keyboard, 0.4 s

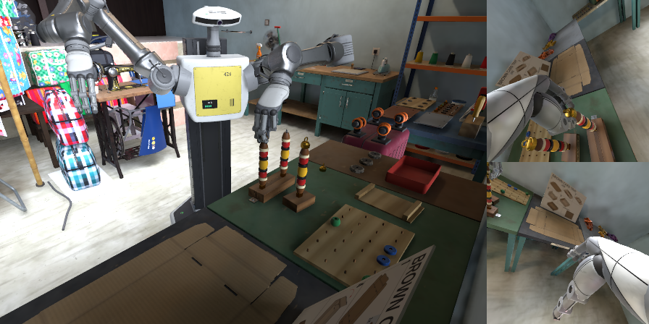R -445 226 837, 0 100 0, 35 0 -94, 104, tips 9 -10 133, 25 112 135, 7 113 135, -11 113 131. L 66 300 776, 2 100 1, 42 -2 91, 17, tips 16 -35 134, 26 -68 135, 7 -67 135, -11 -46 61. Base. Camera 1305, 1 44 90, 100 -1 0

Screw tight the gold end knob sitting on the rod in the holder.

L> d1 s1 e42 x15
